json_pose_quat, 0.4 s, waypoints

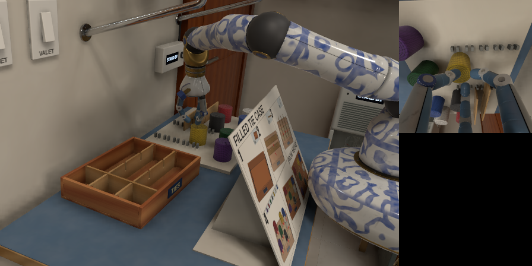R 611 -142 917, -2 -14 -99, 84 -53 6, 21, tips 0 -18 147, 16 9 146, -16 9 147. Base. Camera 213 905 1337, 31 -87 -39, -92 -37 10
{"arm": {"position": [0.611, -0.142, 0.917], "rotation": [0.058, 0.874, 0.480, -0.042], "gripper": 0.021, "thumb": [0.000, -0.018, 0.147], "index": [0.016, 0.009, 0.146], "middle": [-0.016, 0.009, 0.147]}, "base": [0.000, 0.000, 0.000]}

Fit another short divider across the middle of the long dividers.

{"arm": {"position": [0.631, -0.290, 0.919], "rotation": [0.096, 0.761, 0.641, -0.035]}}
